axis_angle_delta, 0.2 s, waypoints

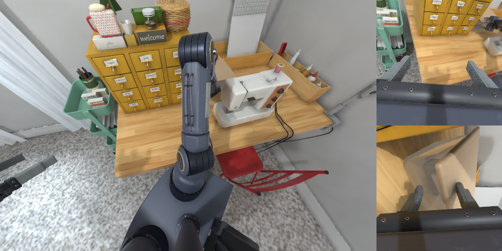R 260 -724 142, 45 -71 -54, 29 -45 84, 64. L 413 62 385, 26 -81 -52, -90 -41 18, 110. Camera 7 -61 714, 27 -46 -84, -86 -51 0

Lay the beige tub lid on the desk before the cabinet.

right position: 0.5 -0.7 1.1; rotation: 0.78 0.41 0.47 0.8; gripper: 3.5
left position: 0.0 -0.1 0.0; rotation: -0.51 -0.86 0.05 0.1
